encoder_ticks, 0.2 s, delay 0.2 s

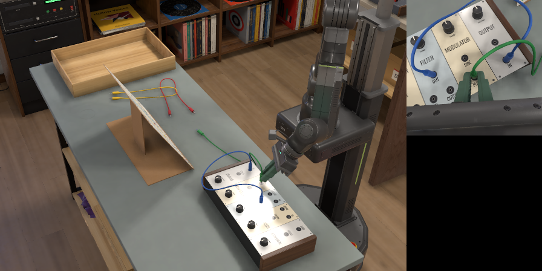R joints -47 35 114 -62 39 128, 469 211 963, 51 -27 -82, -47 -88 0, 11. Torso joints 492. Base. Camera 1241 1156 2118, -39 -67 -63, -87 50 0
1516,2451,3344,1339,2487,3500,11,492,0,0,2048

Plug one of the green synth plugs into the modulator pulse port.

1523,2475,3353,1295,2469,3548,0,492,0,0,2048
